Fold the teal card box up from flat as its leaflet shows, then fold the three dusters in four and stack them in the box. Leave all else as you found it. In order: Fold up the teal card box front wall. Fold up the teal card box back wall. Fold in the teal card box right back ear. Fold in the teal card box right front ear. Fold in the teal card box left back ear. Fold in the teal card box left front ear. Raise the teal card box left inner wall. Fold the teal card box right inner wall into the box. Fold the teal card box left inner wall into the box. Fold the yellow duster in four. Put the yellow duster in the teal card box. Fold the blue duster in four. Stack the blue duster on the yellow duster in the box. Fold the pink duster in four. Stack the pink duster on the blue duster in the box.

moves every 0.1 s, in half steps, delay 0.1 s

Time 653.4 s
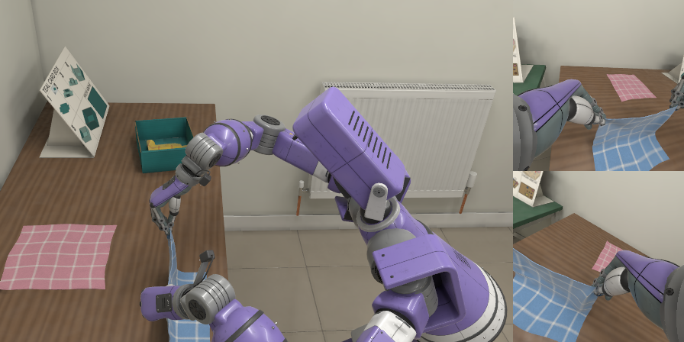C532 R461711517510599487401509489000t513548624i523550626m506553629r487547622e522679588 L467711458500574568599492509000t516456625i522449626m508450626r487453622e549708391

R467530498501504496500 L467530498500500497500e486504512
R467530498 L467530498500498497500
R467530498 L468528496500498497500
R467530498501500498500e490510483 L468530496500500497500
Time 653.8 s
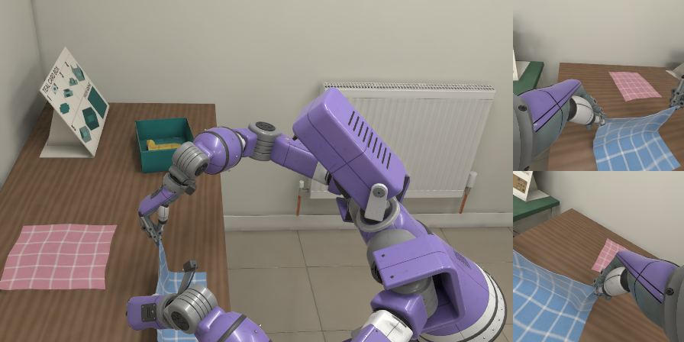C532 R454718517512598487401511491000t513548624i523550626m506553629r487547622e518683584 L459718457502574567599489509000t516456625i522449626m508450626r487453622e545710395

R467530498e490504480 L465530496
R465530496500500497500 L465530496501500498500
R465530496 L467530498
R468532496500502497500 L468532499500498497500
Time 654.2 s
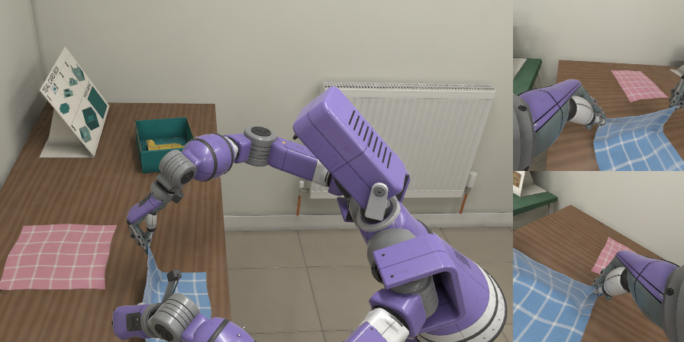C532 R447724516514598488401513490000t513548624i523550626m506553629r487547622e516683580 L453724457503573568599488509000t516456625i522449626m508450626r487453622e542711398

R474524498 L472524497500498497500
R481516498 L481516498
R490508500 L491508498
hold
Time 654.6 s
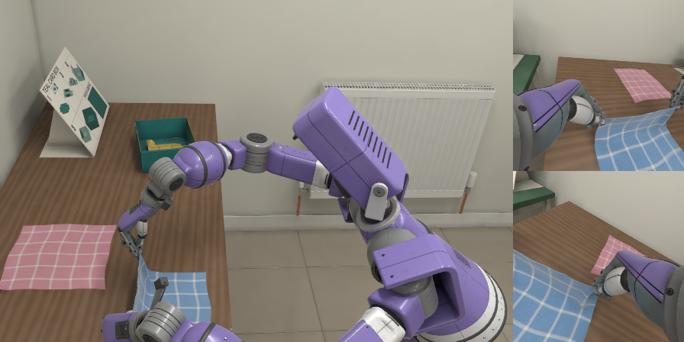C532 R442728516515598487401514491000t513548624i523550626m506553629r487547622e514686576 L448729456504573568599486509000t516456625i522449626m508450626r487453622e539712402

hold
hold
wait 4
R500500500501500498500
hold
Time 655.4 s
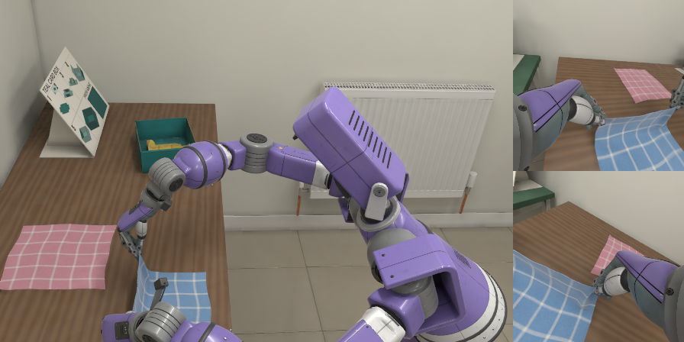C532 R442728516515598488401514491000t513548624i523550626m506553629r487547622e514686575 L448729456504573568599487509000t516456625i522449626m508450626r487453622e539712402

hold
hold
hold
hold
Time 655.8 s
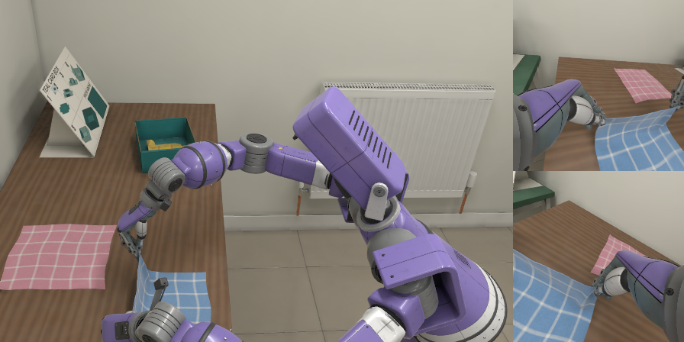C532 R442729516515598488401514491000t513548624i523550626m506553629r487547622e514686575 L448729456504573568599487509000t516456625i522449626m508450626r487453622e539712402

hold
hold
hold
hold
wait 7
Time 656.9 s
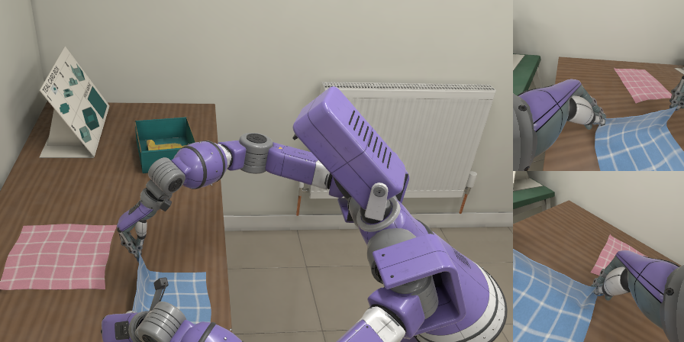C532 R442728515515598488401514491000t513549624i523550626m506553629r487547622e514686575 L448729456504573568599487509000t516456625i522449626m508450626r487453622e539712402

hold
hold
hold
hold
hold
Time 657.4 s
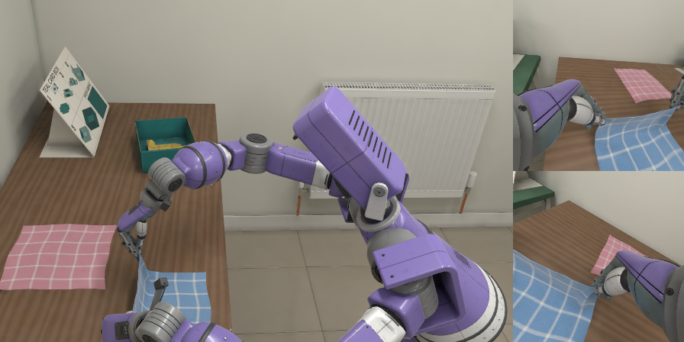C532 R442728515515598488401514491000t513549624i523550626m506553629r487547622e514686575 L448729456504573568599487509000t516456625i522449626m508450626r487453622e539712402

hold
hold
hold
hold
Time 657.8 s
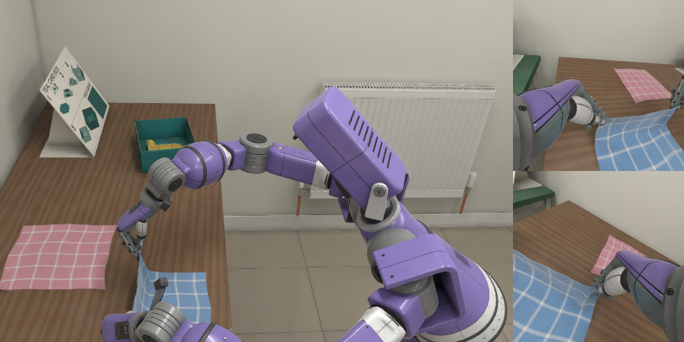C532 R442728515515598488401514491000t513549624i523550626m506553629r487547622e514686575 L448729456504573568599487509000t516456625i522449626m508450626r487453622e539712402

hold
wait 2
R506498502500500503500 L506498502499500502500
R514496505499500504500 L514496505499500504500
R521494508498500509500 L523494510500500507500
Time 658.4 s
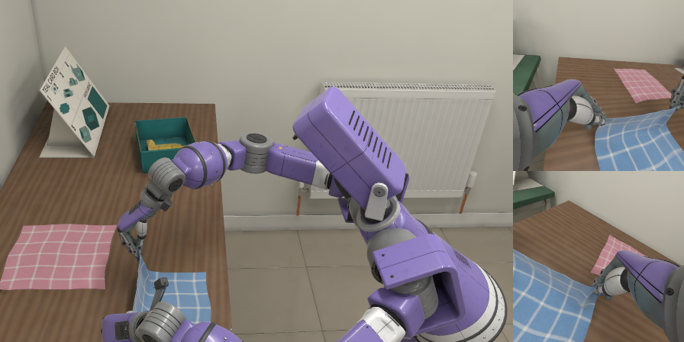C532 R443728516514598488401513491000t513549624i523550626m506553629r487547622e515686577 L449728456503574568599487510000t516456625i522449626m508450626r487453622e540713401

R527494510497500510500 L529494512498502509500
R531496508499498512500 L533496510499502512500
R531496508500498510500 L531496508499500512500
R532498507500500510500 L532498507499500512500
